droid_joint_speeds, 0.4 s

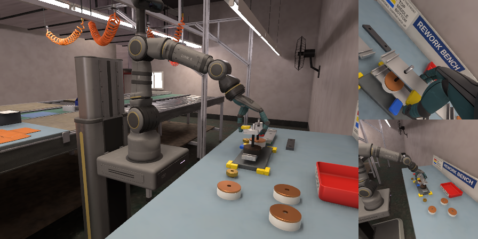R joints 11 -8 11 119 2 32 0, 466 20 92, 0 0 -100, 100 0 0, 53, tips 13 8 104, 18 76 105, 4 71 104. Torso joints 425. Base. Camera 582 -698 258, -45 87 -19, 89 46 0

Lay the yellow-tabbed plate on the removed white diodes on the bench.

[0.04, 0.07, -0.17, -0.41, 0.15, 0.36, -0.28, 0.54, 0.000, 0.000, 0.000, 0.000, 0.000, 0.000, 0.000, 0.000, 0.000, 0.000, 0.000, 0.000, 0.000]
